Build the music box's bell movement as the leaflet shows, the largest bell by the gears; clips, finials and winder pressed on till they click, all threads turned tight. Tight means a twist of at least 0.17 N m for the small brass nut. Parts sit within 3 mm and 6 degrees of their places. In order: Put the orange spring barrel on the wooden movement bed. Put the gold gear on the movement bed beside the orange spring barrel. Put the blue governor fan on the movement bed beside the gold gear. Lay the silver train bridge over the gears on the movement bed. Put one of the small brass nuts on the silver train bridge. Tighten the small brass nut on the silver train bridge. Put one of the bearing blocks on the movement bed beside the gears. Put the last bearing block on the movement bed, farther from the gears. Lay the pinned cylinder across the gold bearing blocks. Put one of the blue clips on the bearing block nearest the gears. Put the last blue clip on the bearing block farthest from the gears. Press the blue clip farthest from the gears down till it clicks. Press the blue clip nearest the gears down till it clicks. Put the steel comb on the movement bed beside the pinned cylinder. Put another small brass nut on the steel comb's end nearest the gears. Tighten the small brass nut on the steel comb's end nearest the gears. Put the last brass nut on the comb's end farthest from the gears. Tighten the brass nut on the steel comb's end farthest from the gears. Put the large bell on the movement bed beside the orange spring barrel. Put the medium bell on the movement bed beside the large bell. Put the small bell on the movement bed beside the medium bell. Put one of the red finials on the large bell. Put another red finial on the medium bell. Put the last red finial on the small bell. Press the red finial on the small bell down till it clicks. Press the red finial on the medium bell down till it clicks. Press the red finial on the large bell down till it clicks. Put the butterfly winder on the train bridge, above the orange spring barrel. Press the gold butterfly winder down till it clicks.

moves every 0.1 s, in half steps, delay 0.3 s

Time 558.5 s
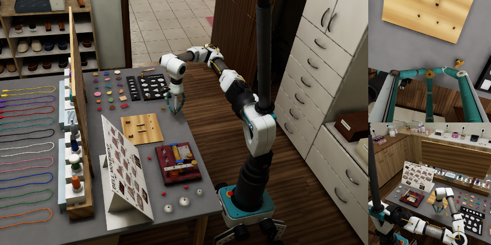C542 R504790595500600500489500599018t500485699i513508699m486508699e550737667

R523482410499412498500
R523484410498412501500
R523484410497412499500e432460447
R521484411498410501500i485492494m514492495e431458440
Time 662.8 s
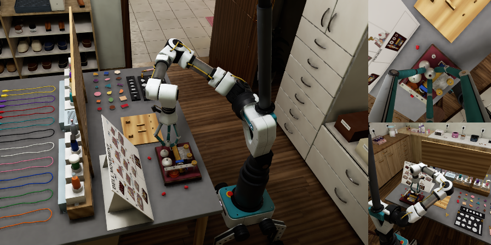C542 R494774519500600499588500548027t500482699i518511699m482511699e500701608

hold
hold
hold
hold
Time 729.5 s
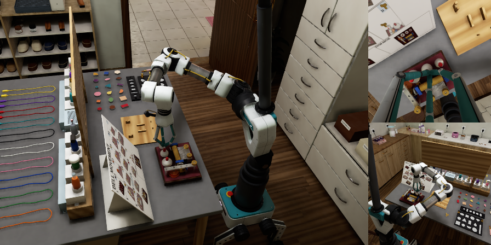C542 R492776515500600500569499572000t500496699i504503700m495503700e495712604

Rt500504498i493495497m506497498
hold
Ri494496497
R502500499
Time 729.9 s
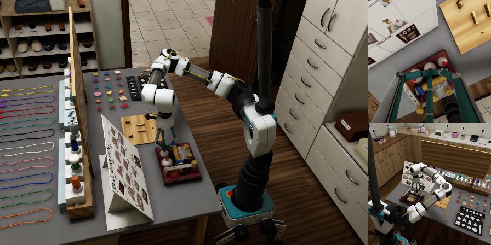C542 R492777514500600500570500572000t500496699i504503700m494503700e494712602

R504506498
R504512498
R504514498
R502516499
R501518497t500508497i489494496m510495496
Ri489493497
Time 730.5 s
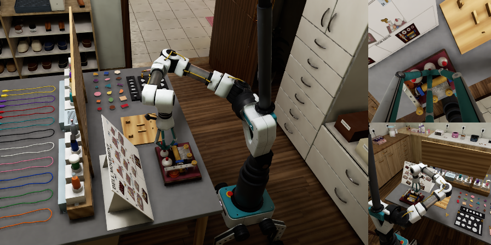C542 R492778514500600500570500572000t500495699i504504700m494503700e494713602

hold
hold
R504490490t500508498m510494496
R508482477
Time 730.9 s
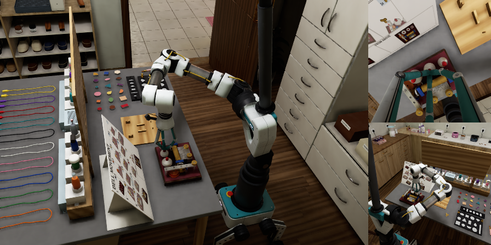C542 R492778514500600500570500572000t500496699i504503699m494503700e493713602

R516478445
R525480422t500508497i488492495
R524494424t500509496i488492494m511494495
R518506445t500510496i487491494m512493494
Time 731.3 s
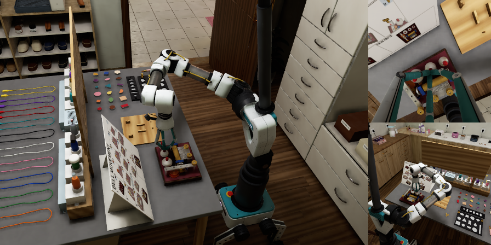C542 R493777512500600500570500572000t500496700i504504700m495503700e493712601

R510510472t500511496i485490493m514492494
Rt500512495i484489492m515492493
Rt500509496i488491494m512494495
Rt500504498i494495497m506497497
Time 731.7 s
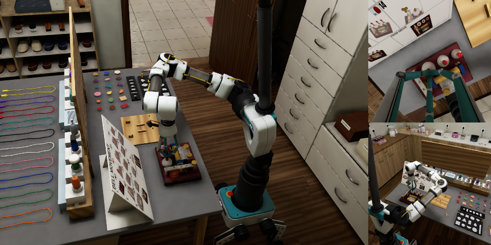C542 R496776500500600500570499572000t500496699i504504700m495503700e491711589

R504498498m506497498
hold
hold
Ri493496497
hold
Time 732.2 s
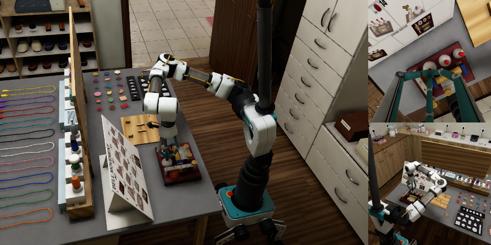C542 R496777500500600500570500572000t500495699i504504700m494503700e491711588

hold
R504502498
R504508498i494496497
R504512500
R502514499500502500500
R502518499t500504499
Rt500507498i490494497m510495496
R501518497
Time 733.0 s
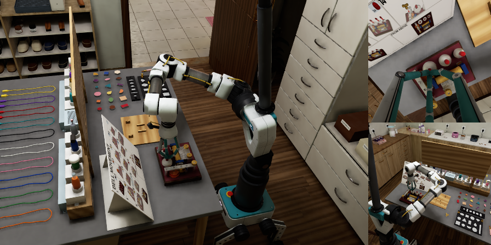C542 R496778500500600500570500572000t500495699i504504699m494503700e491711588

hold
hold
R501492506500506500500t500505498i492494497m508496496
R500484522500516500500t500497499i501499499m500500498
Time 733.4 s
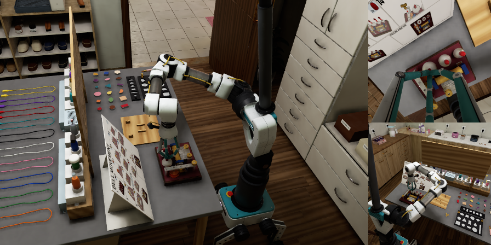C542 R496778500500600500570500571000t500496699i504503699m494503700e491712588

R498482555500538500500t500487500i511505500m491505499
R497482590500562500500t500485500i514507500m488507500
R494486613500578500500t500488501
R492490623500584500500i506503501
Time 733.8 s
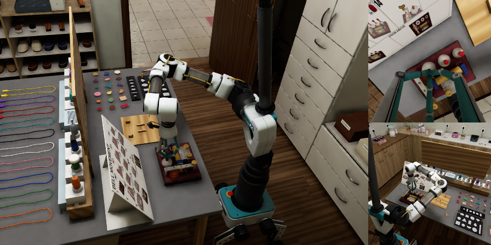C542 R496778501500600500573500569000t500495699i504503699m494503699e491712590

R492490623500586500500e548500623
R492492623502586499500
R493492622502586499500
R493498622501586497500
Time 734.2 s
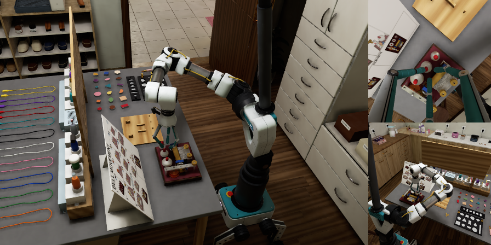C542 R495776519500600499594501534028t500480699i518510699m482510699e496711608

R492502623500586500500
R492506623502586499500
R493510622502586499500
R491514621501586497500
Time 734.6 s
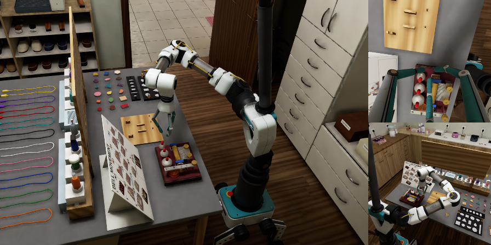C542 R493775538500600499599500489029t500479699i518510700m482510699e506713628

R493522622499586498500
R492528623500586500500
R492534623502586499500
R492536623502586499500
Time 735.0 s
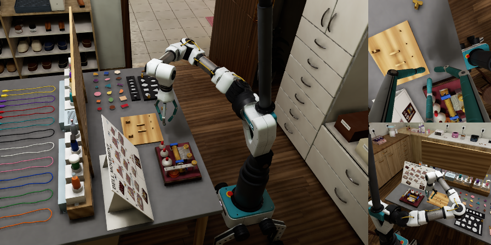C542 R491777562500600499577499436029t500479699i518510700m482510699e519719646

R492538623502586499500
R493540622502586499500
R493540621500584500500
R494536613500580500500
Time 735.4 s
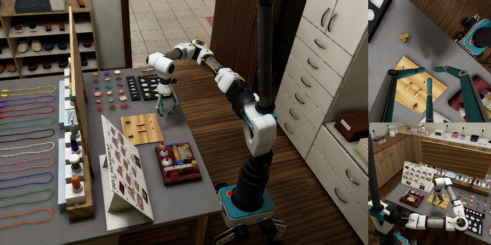C542 R489782584500600498534498406029t500479699i518510700m482510699e534728659

R494528594500566500500
R497520569502548499500
R497510538502528499500
R500504515
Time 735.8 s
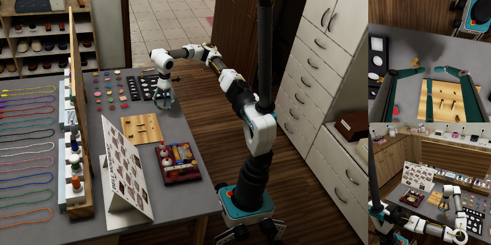C542 R487790605500600498484498401029t500479699i518510700m482510699e550736667

hold
hold
hold
hold
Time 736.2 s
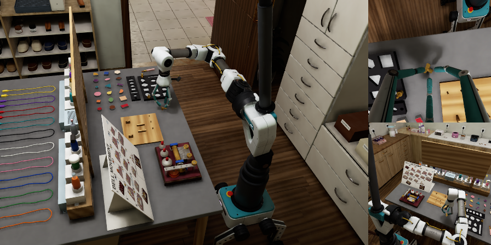C542 R486793614500600498463498407029t500479699i518510700m482510699e556738669

hold
R501496497
hold
hold
R502496499
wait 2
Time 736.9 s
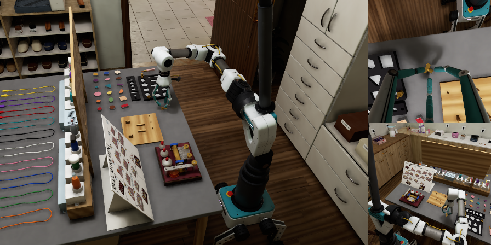C542 R486793614500600498463499407029t500479699i518510700m482510699e555738669

Rt500516498i501501500m499501500
Rt500522492
Rt500522492
Rt500521490
Rt500520489
Rt500520488
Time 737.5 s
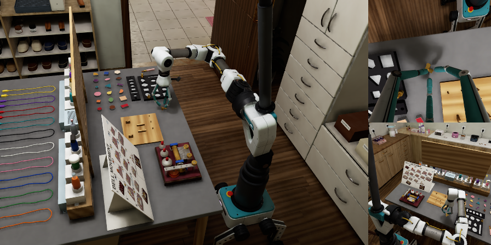C542 R486792614500600498463498407020t500494697i519511700m481511699e555738669

Rt500519487
Rt500518486
Rt500517485
Rt500515485
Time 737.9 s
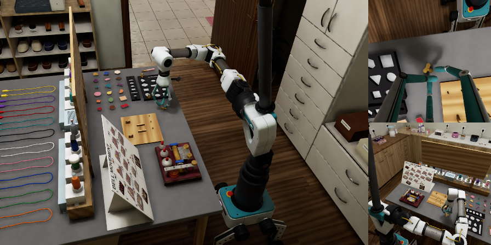C542 R486793614500600498463498407028t500517684i519511700m481511699e555738669

Rt500513488
Rt500510491
Rt500506495
hold
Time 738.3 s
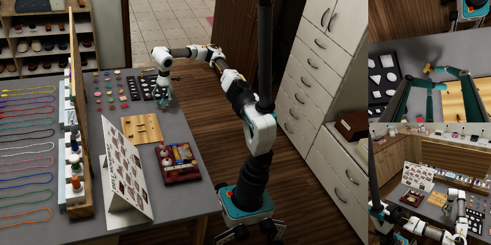C542 R486793614500600498463498407044t500541666i519511700m481511699e555738669

R502506499
R502522499
R502534499
R502538499
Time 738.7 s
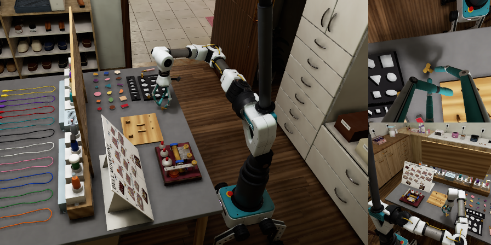C542 R486793614500600498463498407052t500553655i519511700m481511699e555738669

R502528499
hold
R502504499
hold
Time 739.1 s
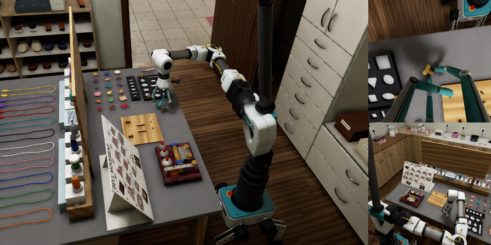C542 R486798614500600498463498407052t500553654i519511700m481511699e556738669

hold
hold
Ri494496500m505497501
Ri491495499m508495499
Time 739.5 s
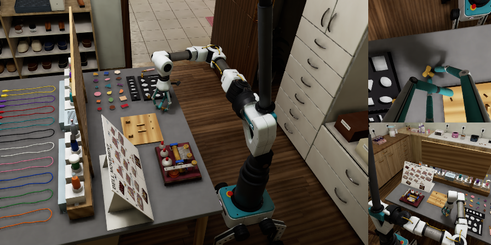C542 R486800614500600498463498407052t500553654i519511700m481511699e556739669

Ri491495498m509495498
Ri491495498m510495498
Ri491495498m509495498
Ri491496498m509496498
Rm508498497
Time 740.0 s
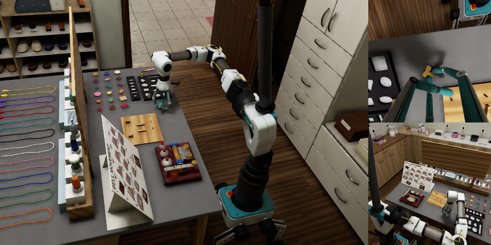C542 R486800614500600498463498407041t500553654i512507699m488507699e557739669

Ri492499498
hold
Ri492499497
Rm508500498
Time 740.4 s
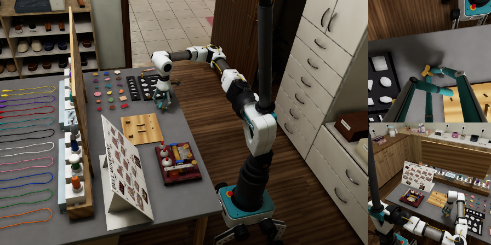C542 R486800614500600498463498407038t500553654i511504699m489504699e557739669

hold
hold
R503490497500492500500
R505484496500482500500
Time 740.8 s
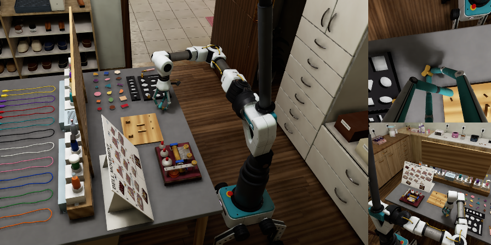C542 R486800614500600498463498407038t500553654i511504699m489504699e557739669

R505484491501464502500
R506488489501448502500
R507494486500438500500
R507498486500438500500
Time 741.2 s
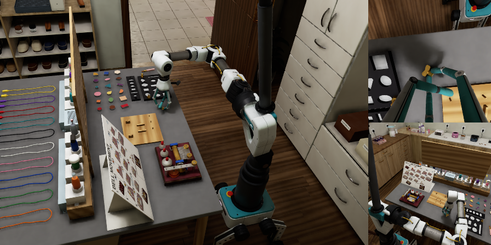C542 R486799614500600498467498406038t500553654i511504699m490504699e556738669

R506504489500450500500
R506510493500466500500
R505508496
hold
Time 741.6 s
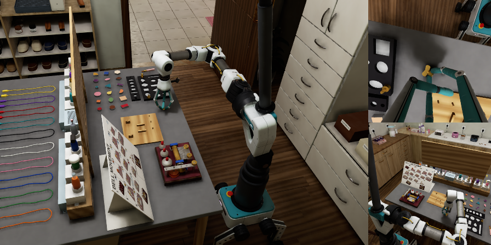C542 R487798612500600498499498400038t500553654i511504699m490505699e556738669

hold
hold
Ri505503499m495503500
Rm495503499
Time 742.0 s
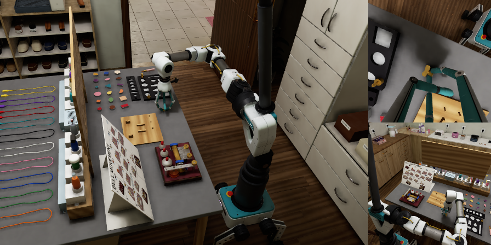C542 R487800612500600498514498401038t500553654i511504699m490505699e556738669

Ri505503499
Ri507504501m493504500
Ri505504501m495503501
Ri503503502
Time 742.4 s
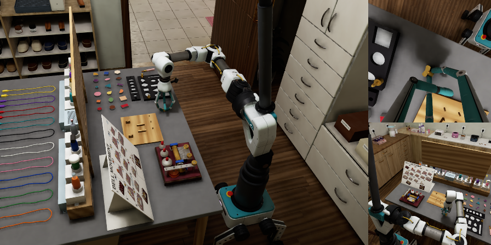C542 R487800612500600498514498401042t500553654i513506698m487507698e556738669

hold
Ri500501501m500501501
hold
hold
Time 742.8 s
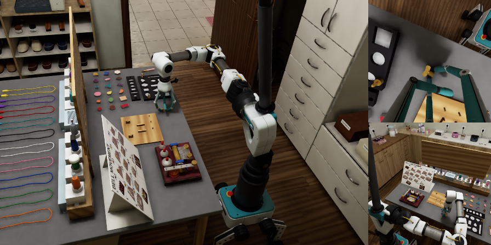C542 R488800612500600498514498401051t500553654i519510698m481510699e556738669

R500482500491498499500
R502470504481498497500
R502470510458500494500
R502480514438500492500e561524515
R500490520422500490500
R498498520417500490500
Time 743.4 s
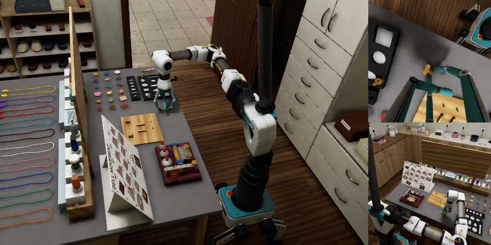C542 R487797612502600492515491401052t500553654i520511700m480511700e557738669

R495502519415502490500e535520507
R497504519420502491500
R498504516433502491500
R498504510450502495500
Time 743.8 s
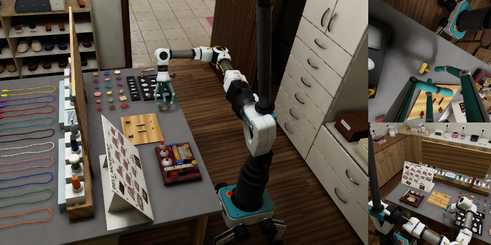C542 R488795612509586449513449415052t500553654i520511700m481511700e567742671

R500500504471502497500
hold
hold
R503498497
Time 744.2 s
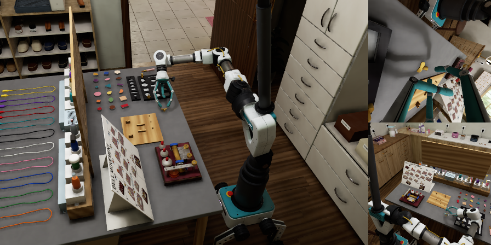C542 R487794613512560421509420441052t500553654i520511700m481511700e569744672

hold
hold
hold
R506512498500496500500
R506528498500494500500
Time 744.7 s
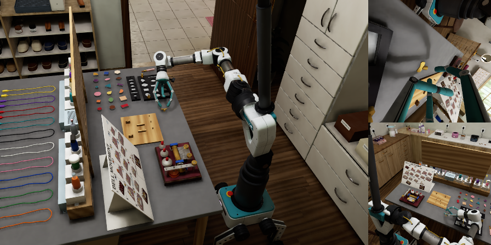C542 R487794613511557419508418443052t500553654i520511700m481511700e569744672

R506538498
R504536500
R504522500
R504510498
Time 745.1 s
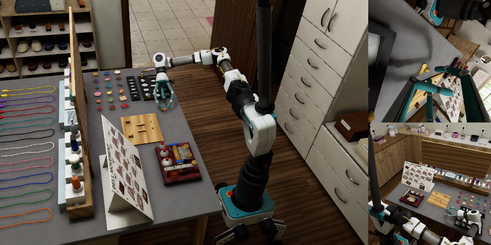C542 R487797612513557419509418444052t500553654i520511700m481511700e568744672

hold
hold
hold
Ri494497501m506497501
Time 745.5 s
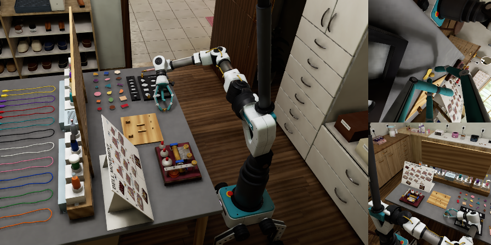C542 R488802613514557419509418444052t500553654i520511700m481511700e567744671

Ri491495499m509495499
Ri491495498m509495498
Ri490494497m510494497
Ri491495497m510495497
Ri490495497m510495497
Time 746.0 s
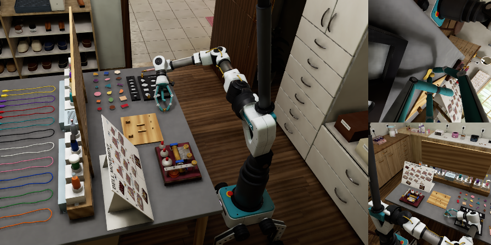C542 R488802613514557419510418443043t500553654i513507700m487508700e567743671

Ri491497497
Rm509497497
hold
hold
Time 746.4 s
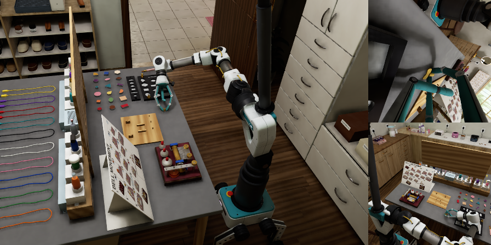C542 R488802613514557419510418444038t500553654i511504699m489505699e567743671

R504480490502498504500
R506464478504498509500
R513450444514496522500e528512505
R519448412521494534500e538518503
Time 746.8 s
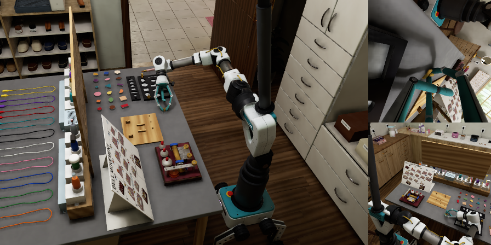C542 R488802613514557419510418443038t500553654i511504699m489504699e567743671

R523446386528490545500e536518504
R525446374531488548500e522508501
R524446372532486549500e503500501
R525446370534486549500e482492499
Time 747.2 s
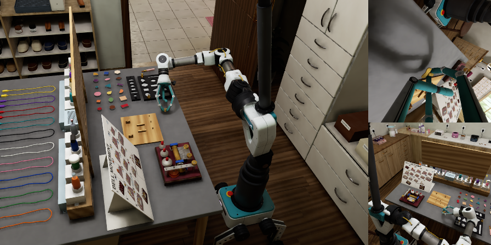C542 R489795603507566425522426437037t500553654i511504698m490503699e572745672

R525446370536484548500e455484495
R527448369537484547500
R526452367537484545500
R528456366539482544500
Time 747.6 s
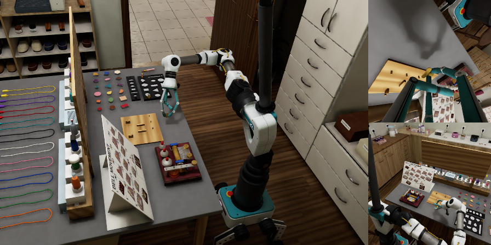C542 R492787582491579440546450427037t500553654i511504698m490503699e574745672

R526462367540482542500
R527468369541482539500
R525476374540484537500
R525480381538484534500
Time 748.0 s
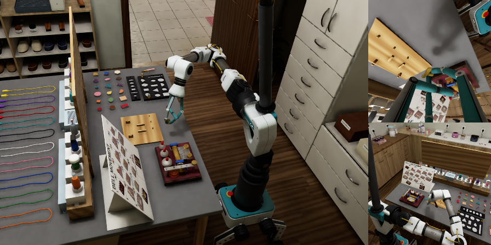C542 R495780560474587458564483425037t500553654i511504698m490503699e556738669

R523486386537484532500e350372321
R524490388537484530500e374374295
R523494390539486529500e400384275
R526496387540486528500e419412254
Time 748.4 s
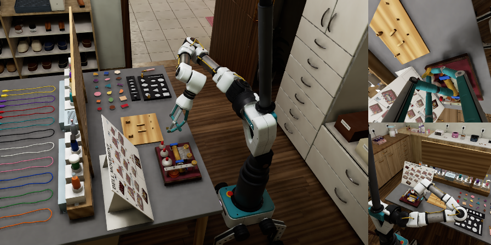C542 R498776540458587476571515431037t500553654i511504698m490503699e522719649

R525502385545486529500
R522500378547484530500
R528500373549484529500e510452239
R529502370551486528500e555442246
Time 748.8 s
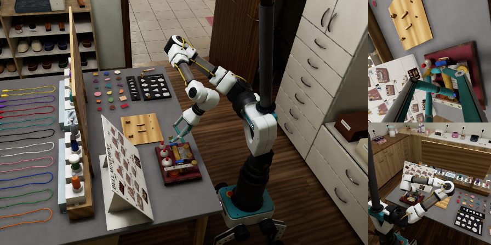C542 R500775525446584490572539442037t500553654i511504699m490503699e502698610

R526504372552486526500e601428263
R523506390545488524500e614438304
R517516423531492517500e584472364
R508522457517496510500
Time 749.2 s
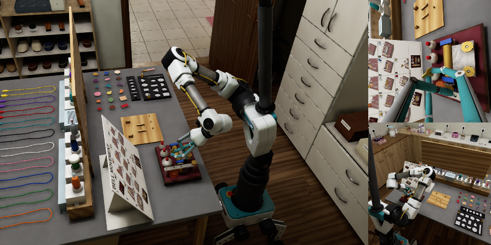C542 R503775504433574508567565464037t500553654i511504698m490503699e502688563

R502516484
hold
hold
hold
